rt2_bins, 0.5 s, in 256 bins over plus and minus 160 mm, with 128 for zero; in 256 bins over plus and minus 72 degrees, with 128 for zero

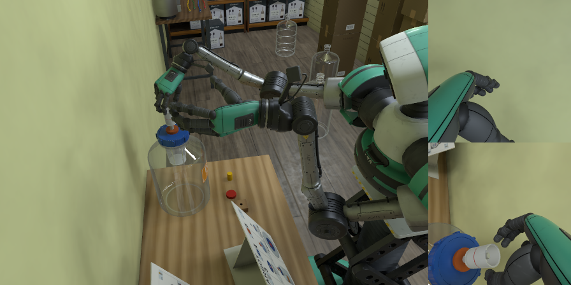R 663 -381 1161, 23 -14 -96, 65 76 4, 44, tips 15 17 124, 24 77 126, 6 76 125, -10 41 65, -22 39 58. L 567 30 1432, 64 -75 16, -77 -63 13, 96, tips 15 12 123, 21 -106 124, 4 -106 125, -13 -107 122, -28 -104 102. Base. Camera 571 617 1763, -5 -78 -62, -99 11 -7

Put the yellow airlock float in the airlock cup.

0 128 128 137 128 128 128 137 128 127 128 128 130 128 128 126 127 128 127 129 128 128 129 128 128 128 128 128 128 0 128 128 128 128 128 128 128 128 128 128 128 128 128 128 128 128 128 128
